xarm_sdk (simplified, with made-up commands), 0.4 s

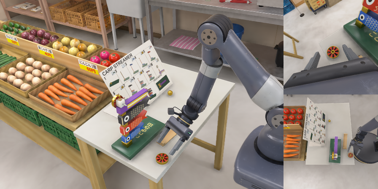R 452 164 69, 26 72 -65, 94 -34 -1, 78. Base. Camera -28 836 948, 53 -61 -59, -80 -60 -10
arm.set_servo_cartesian([452.3, 163.6, 69.3, -179.4, -49.8, 69.6])
arm.set_gripper_position(602)
base.move(0.0, 0.0, 0.0)

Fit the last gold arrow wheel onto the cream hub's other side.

arm.set_servo_cartesian([456.6, 175.9, 41.2, -179.3, -49.7, 68.7])
base.move(0.1, -0.1, 0.0)
